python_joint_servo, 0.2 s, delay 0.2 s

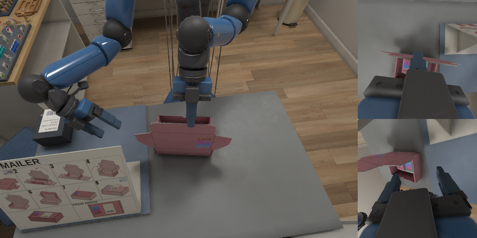R joints 36 25 79 38 -112 -18, 529 -389 209, 19 57 -80, -5 -81 -59, 84. L joints -39 31 90 -14 -93 24, 588 -122 300, 49 -8 -87, -18 -98 -1, 0. Torso joints 796. Base. Camera 845 -177 761, -50 4 -86, 12 99 -2
right.servo_j([0.634, 0.439, 1.377, 0.662, -1.954, -0.308])
right.gripper.move(0.084)
left.servo_j([-0.674, 0.534, 1.562, -0.245, -1.626, 0.419])
left.gripper.move(0.000)
torso.move(0.796)
base.move(0.000, 0.000, 0.000)

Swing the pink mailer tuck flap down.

right.servo_j([0.633, 0.438, 1.378, 0.660, -1.952, -0.308])
left.servo_j([-0.673, 0.529, 1.566, -0.243, -1.619, 0.416])
